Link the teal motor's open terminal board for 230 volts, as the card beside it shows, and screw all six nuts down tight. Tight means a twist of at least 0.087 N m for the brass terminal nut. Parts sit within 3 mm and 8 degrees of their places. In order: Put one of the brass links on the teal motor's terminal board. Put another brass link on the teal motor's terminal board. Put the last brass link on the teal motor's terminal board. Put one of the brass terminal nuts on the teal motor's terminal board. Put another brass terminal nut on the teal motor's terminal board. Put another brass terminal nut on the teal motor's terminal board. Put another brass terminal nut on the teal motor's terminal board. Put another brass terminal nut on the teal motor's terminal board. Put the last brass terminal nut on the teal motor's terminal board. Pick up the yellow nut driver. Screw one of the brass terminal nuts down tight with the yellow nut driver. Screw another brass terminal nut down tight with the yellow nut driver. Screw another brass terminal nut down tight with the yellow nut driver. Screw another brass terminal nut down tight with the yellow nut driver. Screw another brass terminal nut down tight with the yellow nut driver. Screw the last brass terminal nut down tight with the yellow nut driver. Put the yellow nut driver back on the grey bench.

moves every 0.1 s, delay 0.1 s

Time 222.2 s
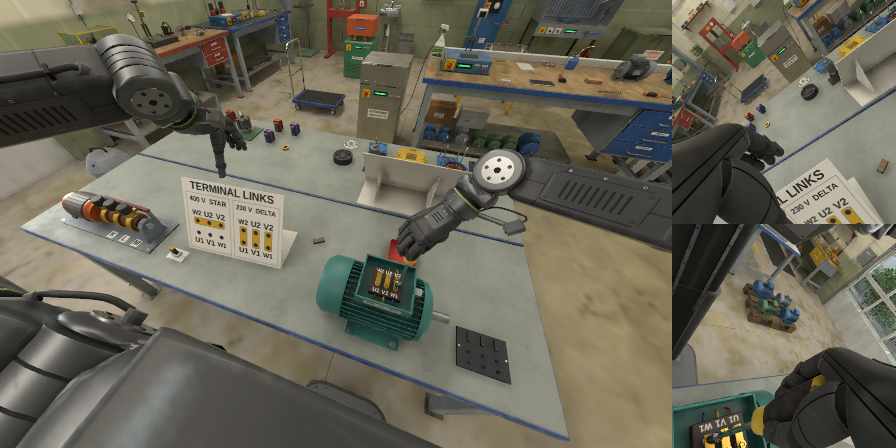C550 R548597312498600507406501465022t513528605i518561605m504565604r490559602l477560592e615541263 L450565351500600500487500401081t513510603i518411604m503410605r489410602l476412586e390522278

R500504496500529500500e510490485
R499502495500548500500e515479475
R498502495500560500500
R497502495501561500500
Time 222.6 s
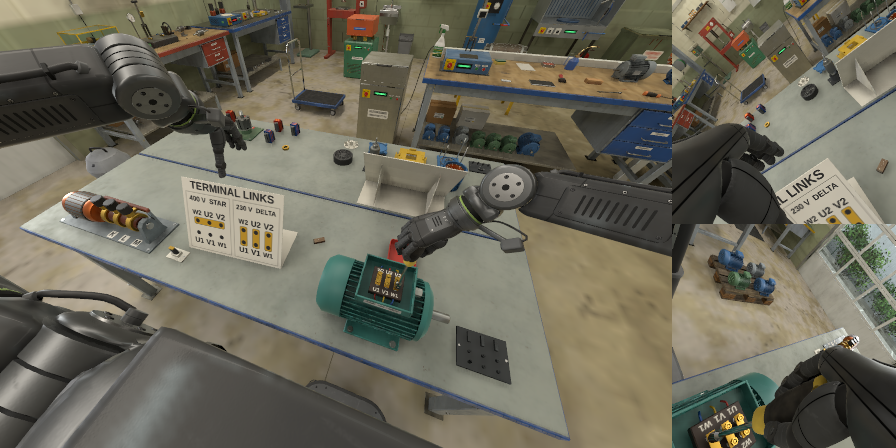C550 R548598312502600507400502500022t512528604i518561605m503565604r490559602l477560592e618538259 L450565351500600500487500401081t513510603i518411604m503410605r489410602l476412586e390522278

R496502496501557501500
R496502496500551501500e495475496
R495502496500550501500e499501502
R496502498500556500500
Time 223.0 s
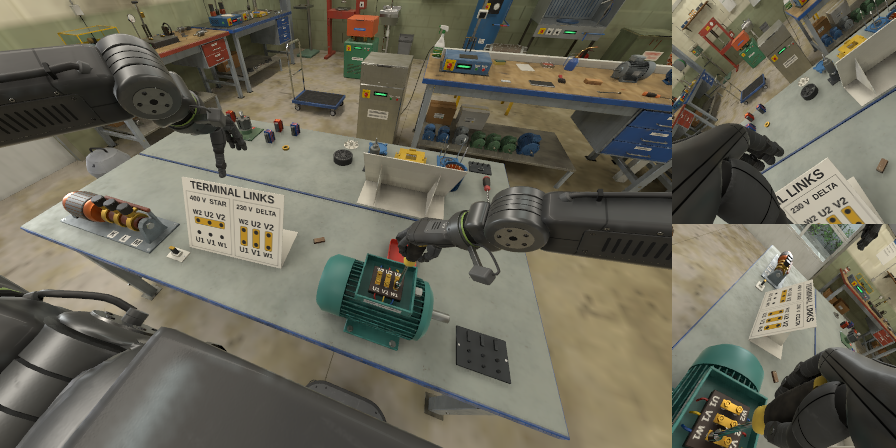C550 R547598311506600505417502556022t512528604i518561605m503565604r490559602l477560592e618524255 L450565352500600500487500401081t513510603i518411604m503410605r489410602l476412586e390522279

R496502501501563500500
R496502502502566501500e473506537
R495502503502567500500e456484545
R495502503501567500500e436461546
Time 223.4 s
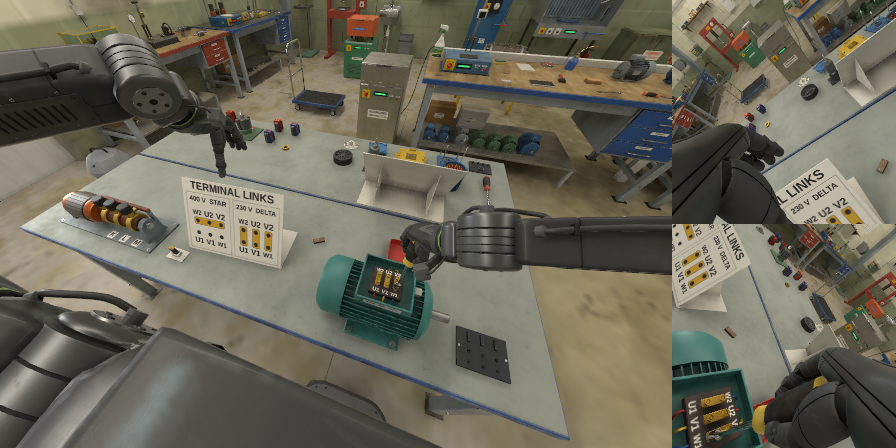C550 R545598311507600499481502598022t512528604i518561605m503565604r490559602l477560592e615529260 L450565352500600500487500401081t513510603i518411604m503410605r489410602l476412586e389522279

R496502504500567499500e421448541
R498502504500567498500e412446531
R500498503501557498500e422455518
R501492501501537498500e447467505
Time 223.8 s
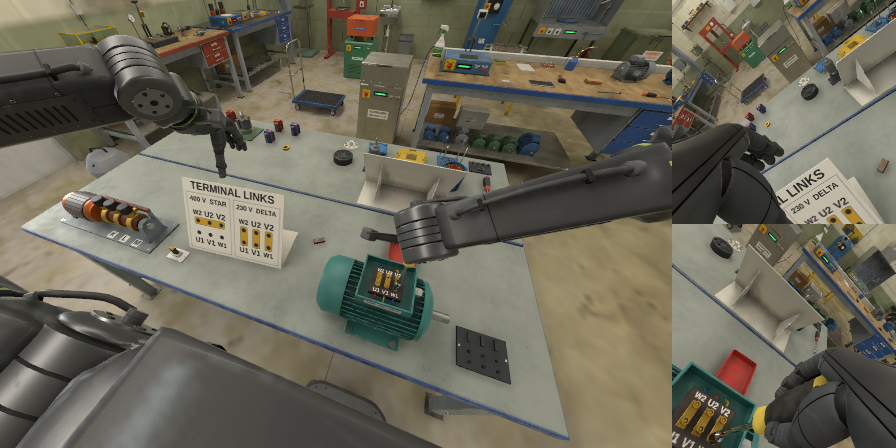C550 R544599312505600494548503588022t511528604i518561605m503565604r490559602l477560592e592514274 L450565352500600500487500401081t513510603i518411604m503410605r489410602l476412586e390522278

R502488499501507499500e478476493
R503490496501475500500e508483484
R504495494500451500500e539499480
R504499492500438500500
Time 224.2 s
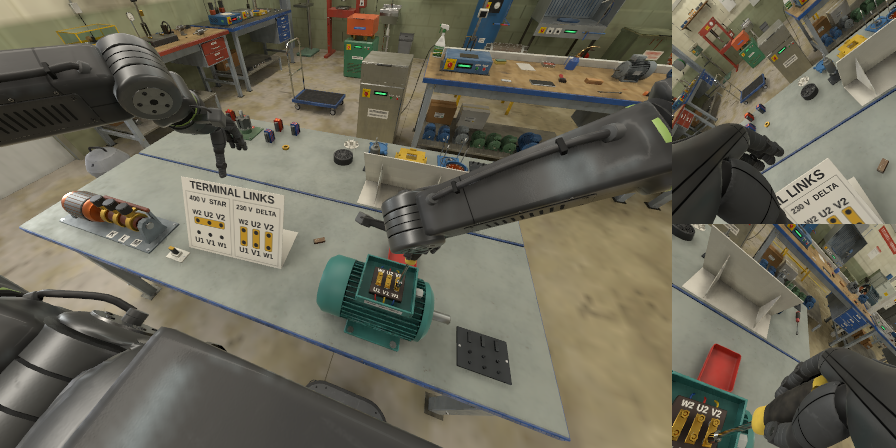C550 R544596312505600495559501581022t512528604i518561605m503565604r490559602l477560592e581504272 L450565351500600500487500401081t513510603i518411604m503410605r489410602l476412586e390521277

R504500493500434500500
R504501494500434500500e566528467
R504501495500434500500e566539465
R506501496500435501500e555537467
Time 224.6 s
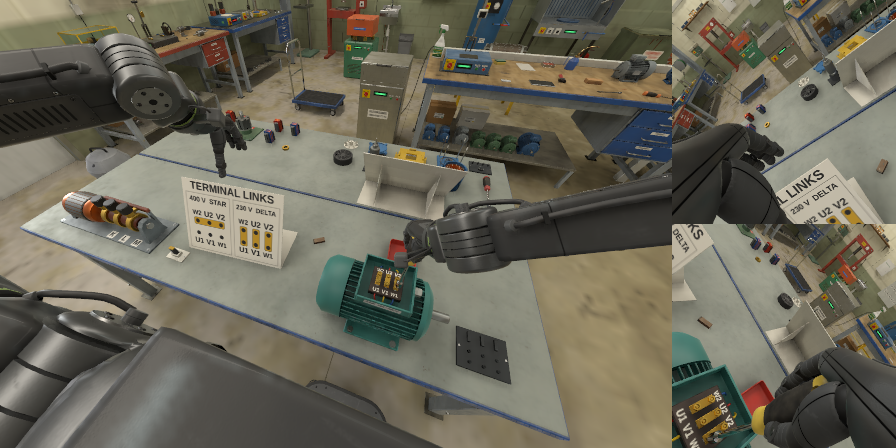C550 R545596311508600499486503599022t512528604i518561605m503565604r490559602l477560592e600508264 L450565351500600500487500401081t513510603i518411604m503410605r489410602l476412586e390522278

R507501497501438501500e530515475
R506500499501446502500e513502485
R504498502502454502500e513516493
R502498504502458502500e521543497
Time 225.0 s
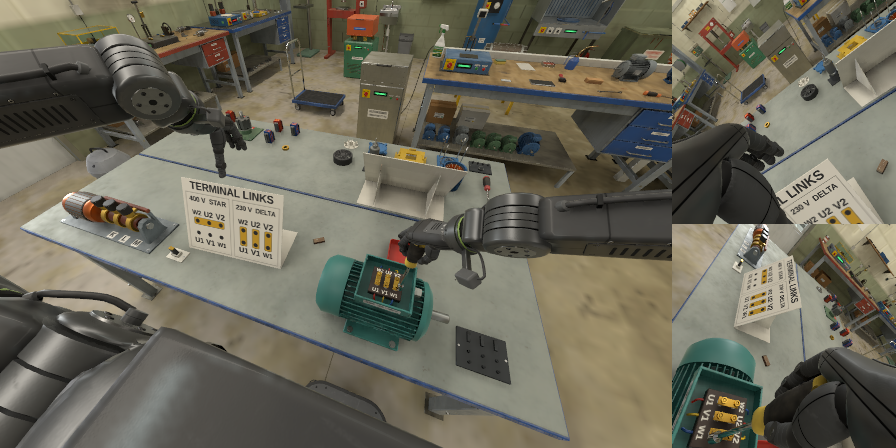C550 R547597310507600503425503566022t512528604i518561605m503565604r490559602l477560592e613515255 L450565351500600500487500401081t513510603i518411604m503410605r489410602l476412586e389522278

R503500503501452501500e523562502
R506501501500443501500
R506501501499436502500
R504501502499437502500e486533529
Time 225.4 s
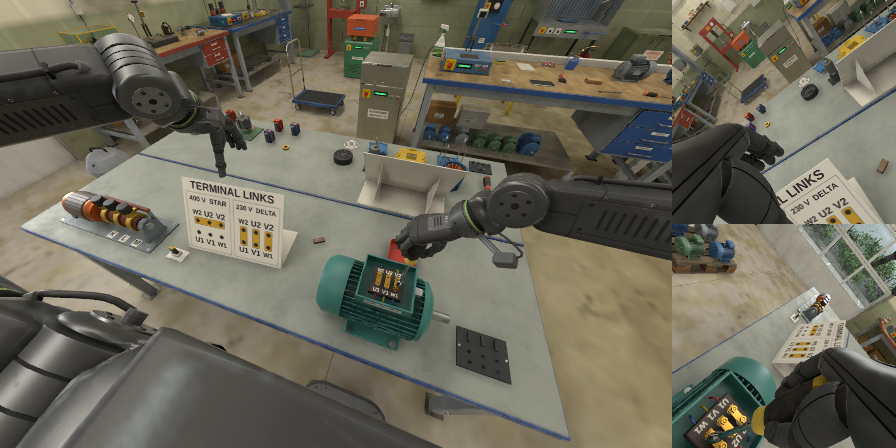C550 R548597312505600507403503523022t512528604i518561605m503565604r490559602l477560592e619531255 L450565352500600500487500401081t513510603i518411604m503410605r489410602l476412586e390522278

R500503501500455502500
R499505500500480501500
R498505497500514500500
R499503495500541499500e513488480
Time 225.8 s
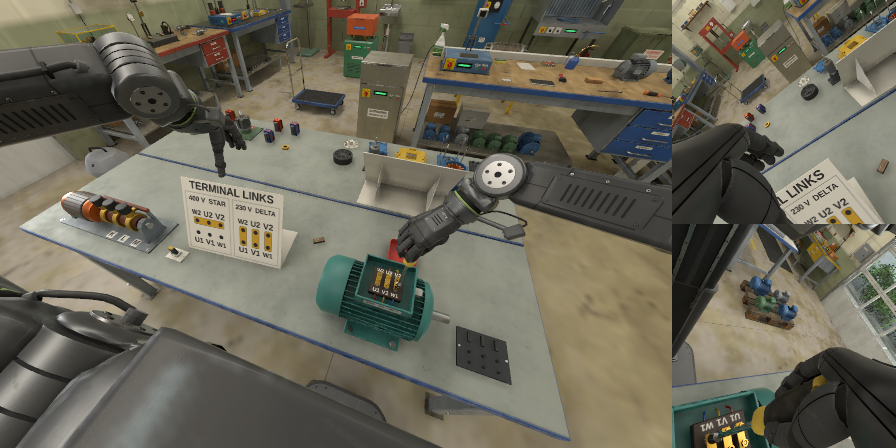C550 R548598312498600507405500468022t512528604i518561605m503565604r490559602l477560592e616540262 L450565351500600500487500401081t513510603i518411604m503410605r489410602l476412586e390522277

R499502494500557499500e514473474
R499502495501562499500e505459479
R497502496501559500500
R496502496500553501500e494467494
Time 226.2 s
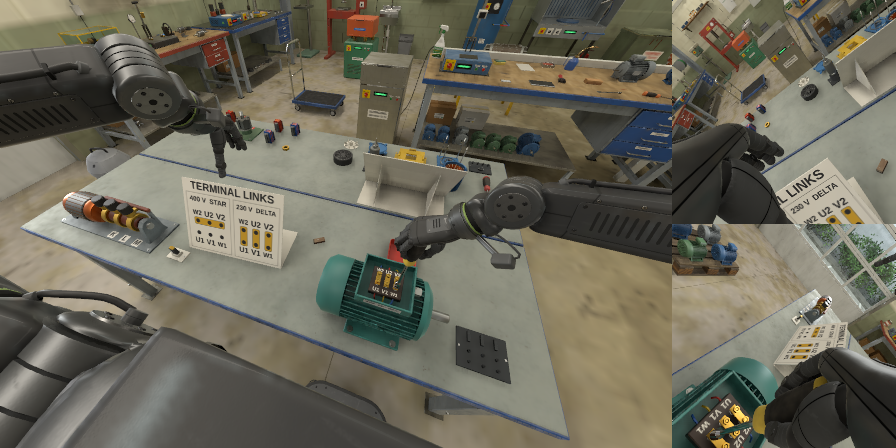C550 R548598312505600507405503531022t511528604i518561605m503565604r490559602l477560592e619533256 L450565352500600500487500401081t513510603i518411604m503410605r489410602l476412586e389522279

R495502496500550501500e498495500
R495502498500554500500
R496502500501561500500
R496501502502566500500e479511534
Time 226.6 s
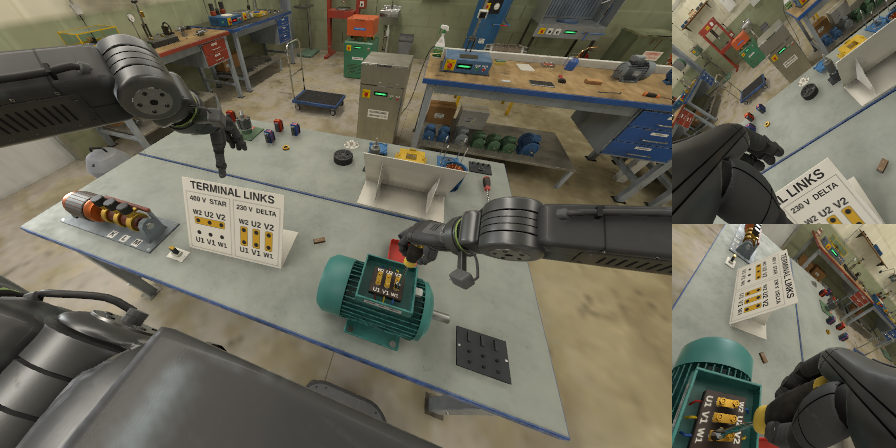C550 R546598311508600502440503580022t511528604i518561605m503565604r490559602l477560592e619527255 L450565352500600500487500401081t513510603i518411604m503410605r489410602l476412586e390522278

R495501502502567500500e462492543
R494502503502567500500e441467547
R495502504501567499500e425449543
R497501504501567498500e414444534
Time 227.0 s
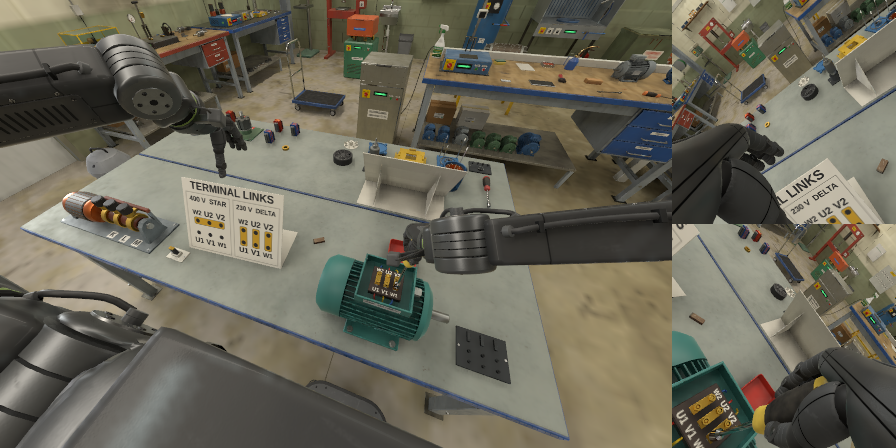C550 R544599311506600497514502599022t511528604i518561605m503565604r490559602l477560592e608526267 L450565352500600500487500401081t513510603i518411604m503410605r489410602l476412586e389522278

R499499504501562498500e421455523
R501493502501543498500e447470510
R502488500501517499500
R503488497501484500500
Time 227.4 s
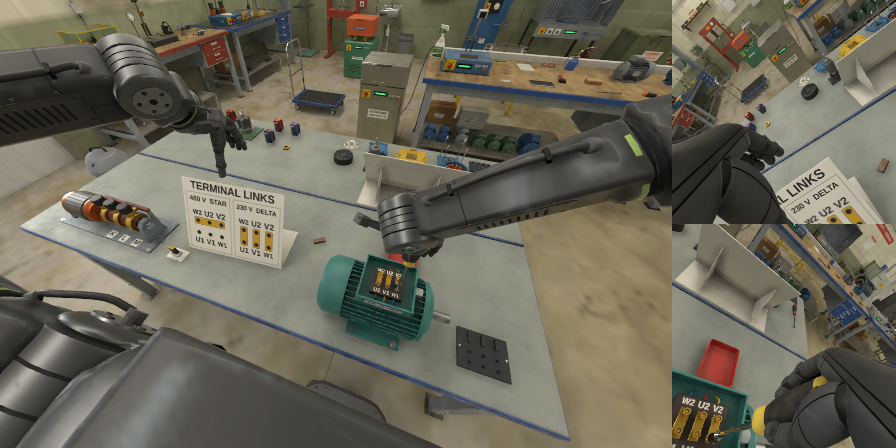C550 R544598312505600493571502571022t512528604i518561605m503565604r490559602l477560592e584510276 L450565351500600500487500401081t513510603i518411604m503410605r489410602l476412586e391521278

R504492495501457500500e528491480
R504496493501441500500e541495473
R503497493500435500500e548500468
R503498493500434500500e558514465
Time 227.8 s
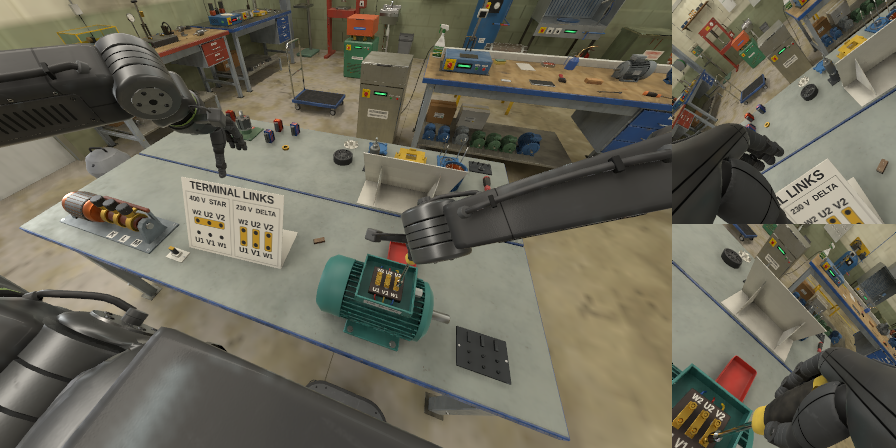C550 R545595312507600496531501595022t512528604i518561605m503565604r490559602l477560592e590506270 L450565351500600500487500401081t513510603i518411604m503410605r489410602l476412586e390522278

R504498495500434501500e563529463
R506499496500436501500e557535465
R507499497500438501500e536520472
R506498499501444501500e519508481
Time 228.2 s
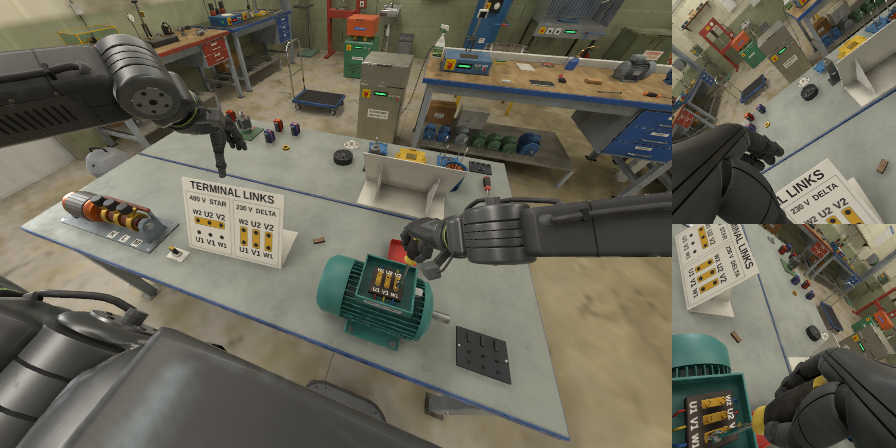C550 R546595310508600500456503590022t512528604i518561605m503565604r490559602l477560592e609513258 L450565351500600500487500401081t513510603i518411604m503410605r489410602l476412586e390522278

R504496501502451502500e517518489
R502496502502455502500e523542495
R503497502501451502500e524561501
R505499501500443501500
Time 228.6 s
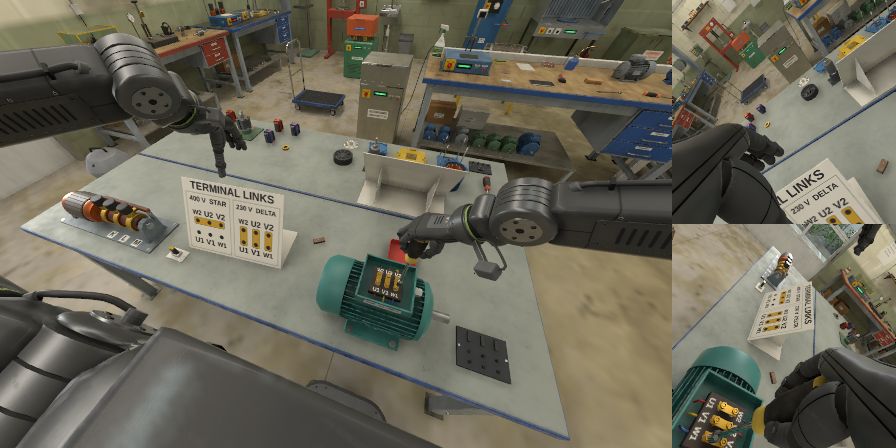C550 R547594311507600505417502555022t512528604i518561605m503565604r490559602l477560592e616520253 L450565351500600500487500401081t513510603i518411604m503410605r489410602l476412586e390522278

R506499502499437502500
R504498502499435502500e485534532
R501498501499451502500
R499498500500472501500
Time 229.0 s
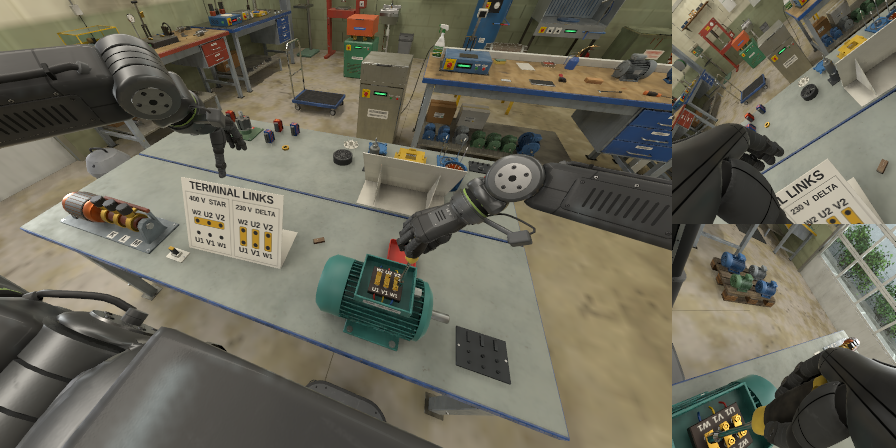C550 R548594312501600507401502489022t512528604i518561605m503565604r490559602l477560592e618538259 L450565351500600500487500401081t513510603i518411604m503410605r489410602l476412586e389522278

hold
hold
hold
R502499498500500500500
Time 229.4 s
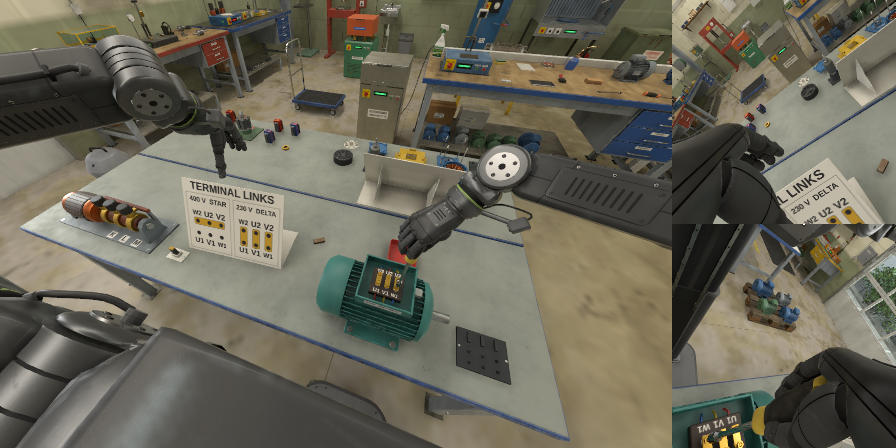C550 R548594312498600507406501465022t512528604i518561605m503565604r490559602l477560592e616540262 L450565351500600500487500401081t513510603i518411604m503410605r489410602l476412586e390522278

hold
R500502499
R499510498501500500500
R499515498
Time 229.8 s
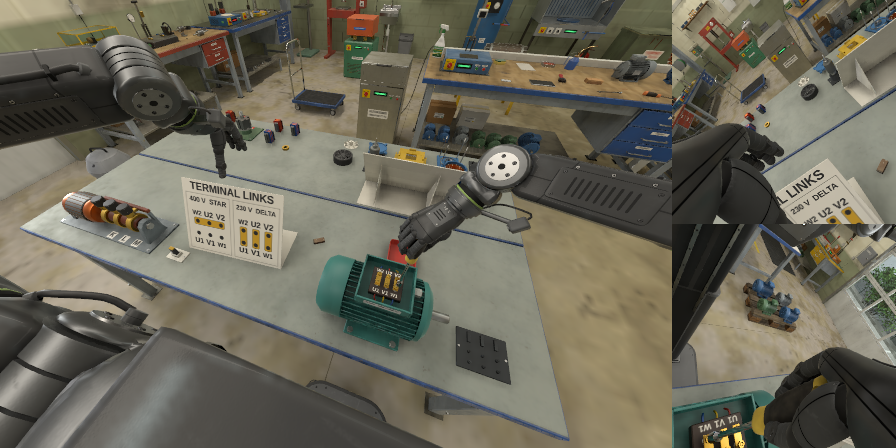C550 R548594312498600507406501465022t512528604i518561605m503565604r490559602l477560592e615540263 L450565351500600500487500401081t513510603i518411604m503410605r489410602l476412586e389522278

R500514497
R501509497501508500500
R500504496501528500500e510491485
R498501495500548500500e515482476
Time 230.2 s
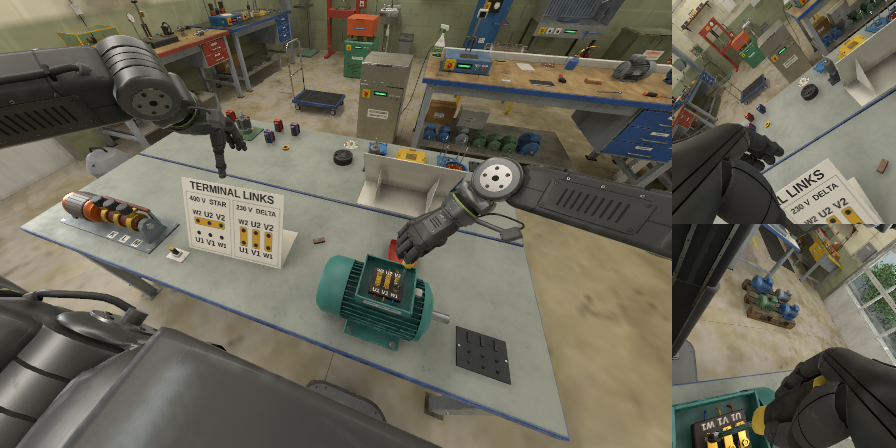C550 R548599312499600508405501470022t512528604i518561605m503565604r490559602l477560592e616542262 L450565351500600500487500401081t513510603i518411604m503410605r489410602l476412586e389522278

R497500495500559500500e512469475
R496499495501561500500e503458482
R496498495501557501500e495458490
R495498495501553501500e497481496
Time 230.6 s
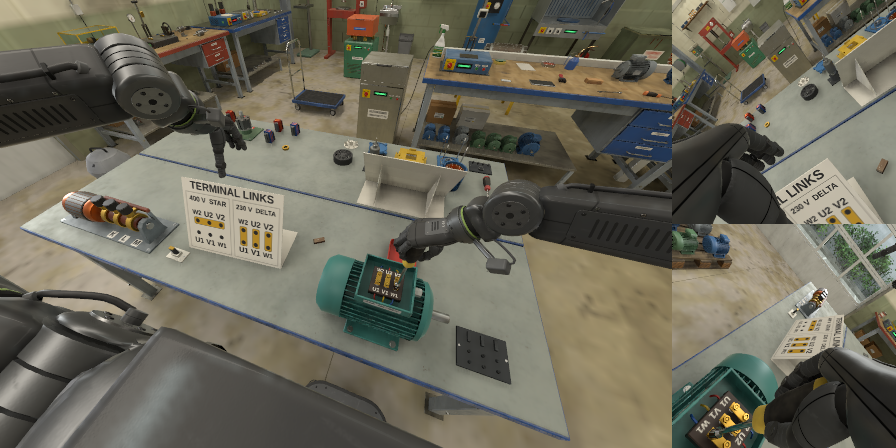C550 R547600311506600507407503535022t512528604i518561605m503565604r490559602l477560592e619533255 L450565351500600500487500401081t513510603i518411604m503410605r489410602l476412586e389522278

R494499497500554501500e499506504
R494498500501559501500
R495498502502564500500e484512528
R495498502502566500500e471498538
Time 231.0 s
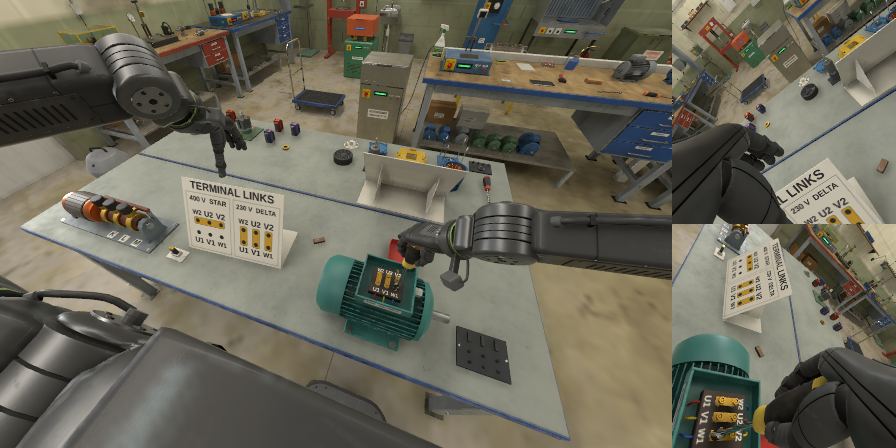C550 R546599310508600502440504580022t511528604i518561605m503565604r490559602l477560592e619530255 L450565352500600500487500401081t513510603i518411604m503410605r489410602l476412586e390522278

R494498503502566500500e453477545
R495498503502566499500e436457545
R496498504501566498500e422445539
R498498504501566498500e414444529
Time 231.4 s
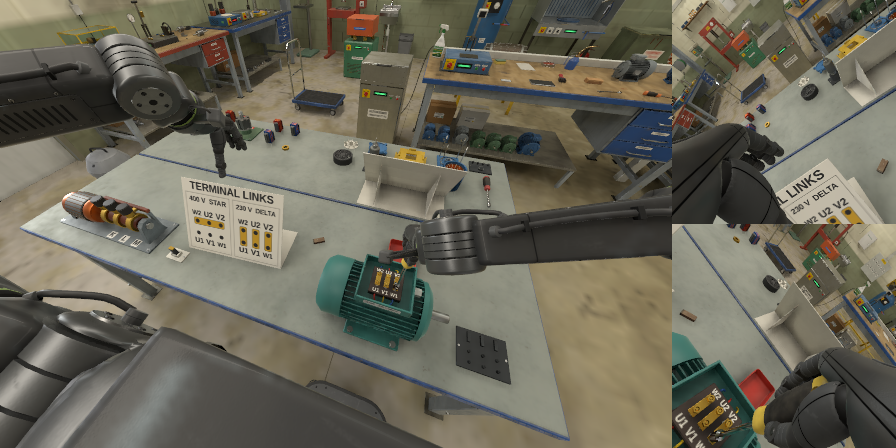C550 R544600311507600496512503599022t512528604i518561605m503565604r490559602l477560592e605526269 L450565351500600500487500401081t513510603i518411604m503410605r489410602l476412586e389522278

R500493503501553498500e426451514
R501487501501532498500e449460500
R502485499501500499500e483473490
R503488496500469500500e516486483
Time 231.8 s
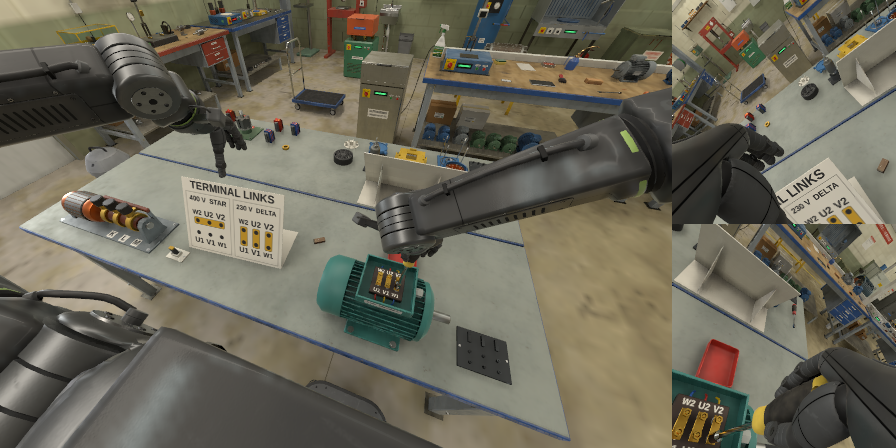C550 R544598312505600493569502572022t512528604i518561605m503565604r490559602l477560592e582508275 L450565351500600500487500401081t513510603i518411604m503410605r489410602l476412586e390522278

R504494494500448500500e538495477
R504497493500438500500e548500472
R504498493500435500500e555509468
R503497493500434500500e565526466
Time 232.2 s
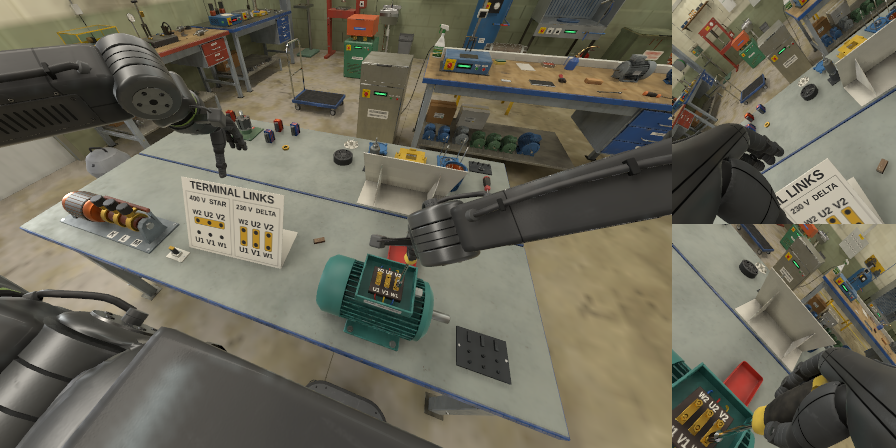C550 R544595312508600497519502598022t512528604i518561605m503565604r490559602l477560592e590505269 L450565351500600500487500401081t513510603i518411604m503410605r489410602l476412586e390522278

R504497494500435500500e567540465
R506498496500436501500e557543468
R508499497501439501500e537528474
R507498500502445502500e523523484
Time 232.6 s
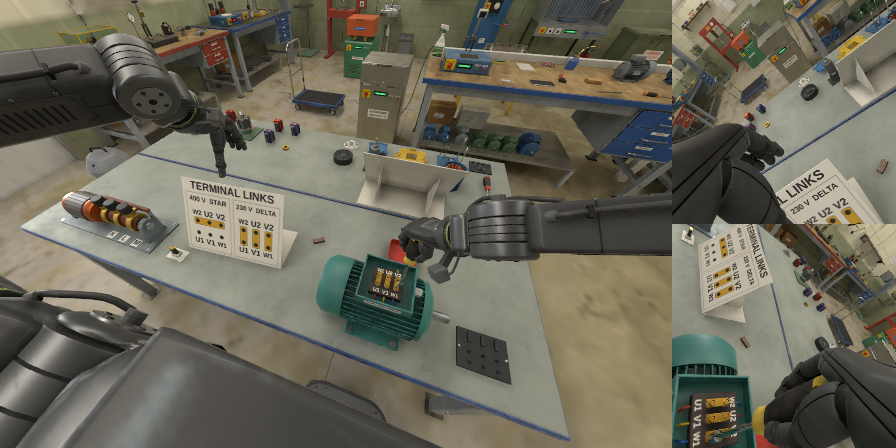C550 R545595310509600501446504584022t512528604i518561605m503565604r490559602l477560592e611515257 L450565351500600500487500401081t513510603i518411604m503410605r489410602l476412586e390522278

R505497502502450502500e521537492
R504497502501448502500e519551500
R505498501500442501500
R505498501499437502500
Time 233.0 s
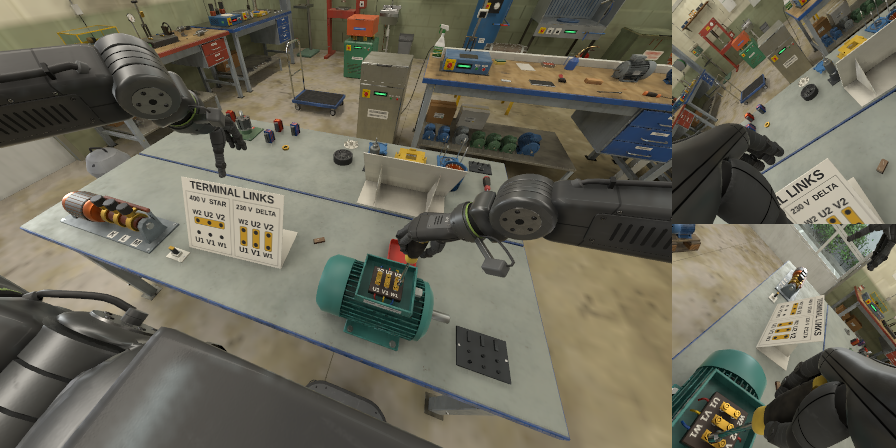C550 R547594311506600507407503537022t512528604i518561605m503565604r490559602l477560592e619526253 L450565351500600500487500401081t513510603i518411604m503410605r489410602l476412586e390522278

R504498502499435502500
R501498502499449502500e483521529
R499498500500470502500
R499498499
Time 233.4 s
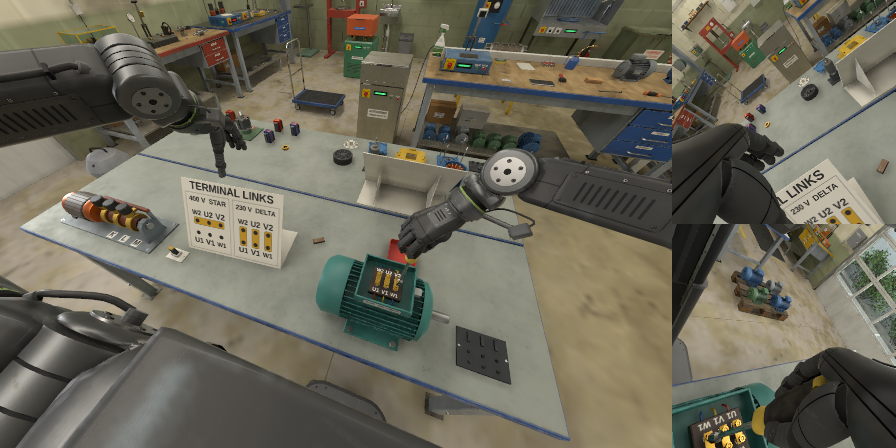C550 R548594312500600508403502475022t512528604i518561605m503565604r490559602l477560592e617539260 L450565351500600500487500401081t513510603i518411604m503410605r489410602l476412586e389522278

hold
hold
R510505496500500504500
R517510496501500508500
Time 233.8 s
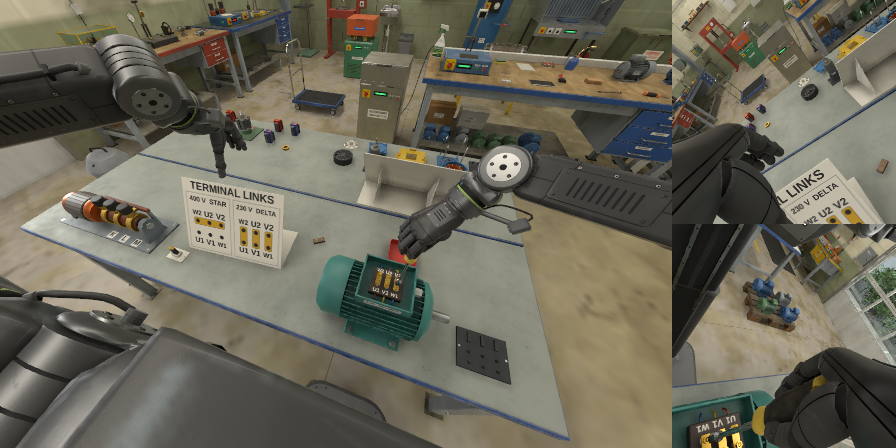C550 R548594312498600508406501465022t512528604i518561605m503565604r490559602l477560592e616540262 L450565351500600500487500401081t513510603i518411604m503410605r489410602l476412586e390522278

R519513496501500510500
R515513496501500508500
R509510496
R503507497500504502500
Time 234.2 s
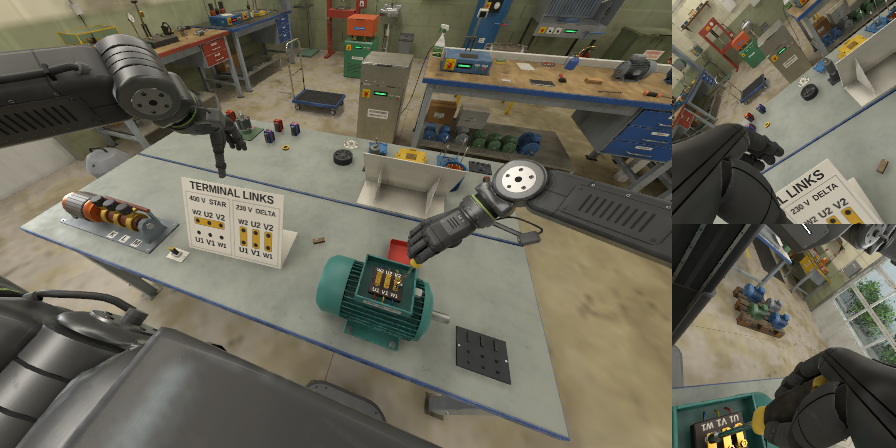C550 R553599311488599509407492465022t512528604i518561605m503565604r490559602l477560592e619545258 L450565351500600500487500401081t513510603i518411604m503410605r489410602l476412586e389522278

R498503498498520501500e508498487
R495502497496535501500
R496501497496532501500
hold
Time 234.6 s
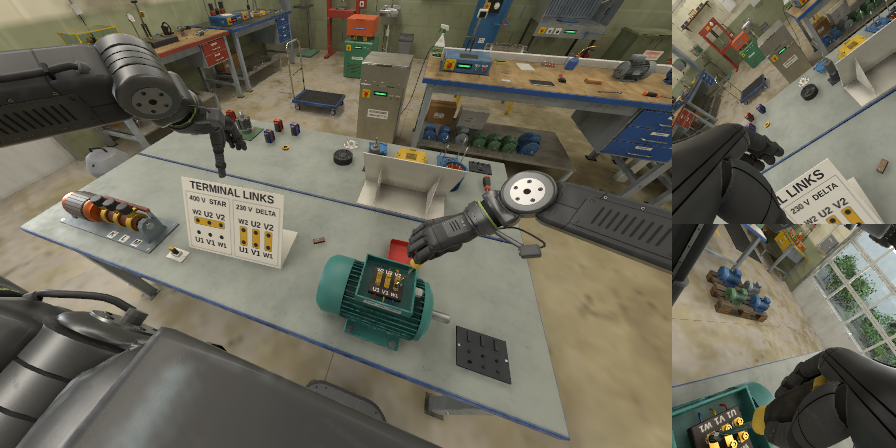C550 R553599311489599510401490489022t512528604i518561605m503565604r490559602l477560592e622545254 L450565351500600500487500401081t513510603i518411604m503410605r489410602l476412586e390522278

R499502498
hold
R499502499500501500500
hold
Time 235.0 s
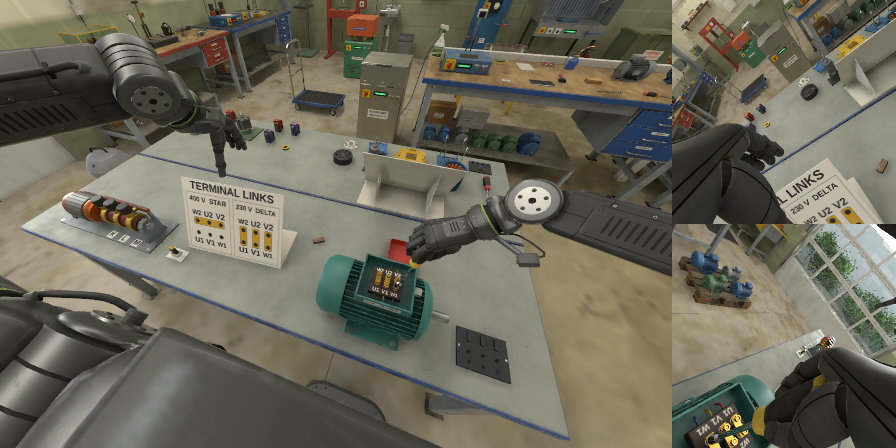C550 R552599311489599510401489499022t512528604i518561605m503565604r490559602l477560592e623544251 L450565352500600500487500401081t513510603i518411604m503410605r489410602l476412586e389522278

hold
R499502498498519500500e502490494
R498502497495535500500
R497501497496534501500
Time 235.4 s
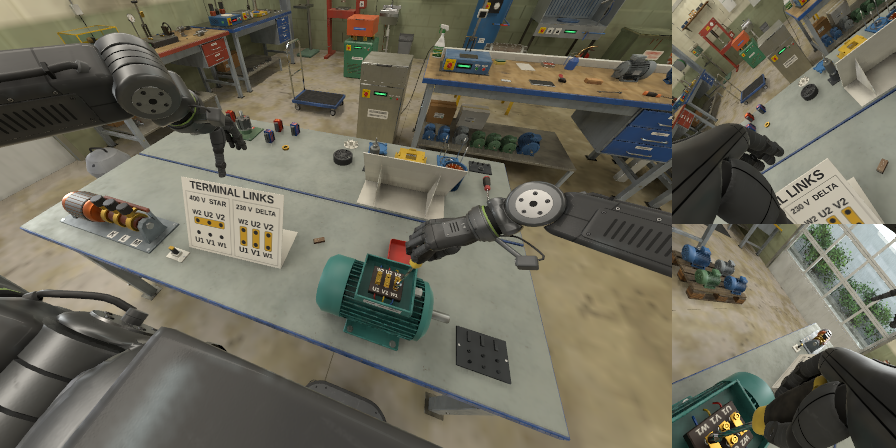C550 R552599311490599510401489504022t512528604i518561605m503565604r490559602l477560592e624544250 L450565352500600500487500401081t513510603i518411604m503410605r489410602l476412586e390522278

hold
hold
R500502499
hold
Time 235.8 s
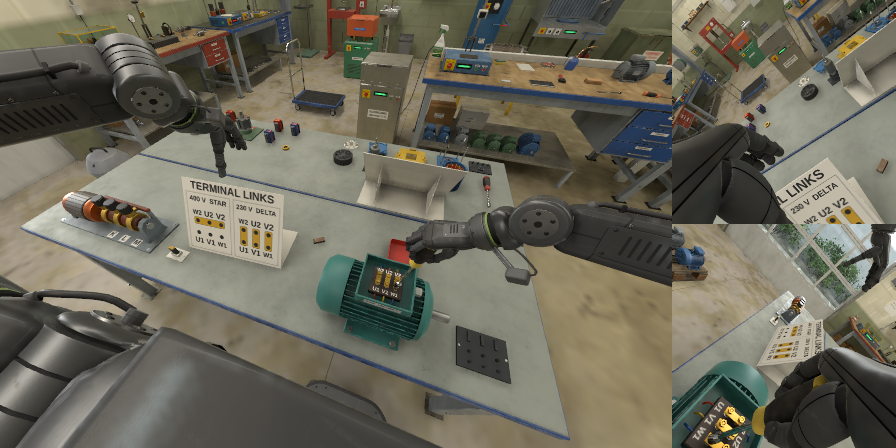C550 R552599311492599509406489533022t512528604i518561605m503565604r490559602l477560592e625539247 L450565352500600500487500401081t513510603i518411604m503410605r489410602l476412586e390522279

R500502498499503500500
R499502498498515500500
R497502498496528500500
R496501498496533500500
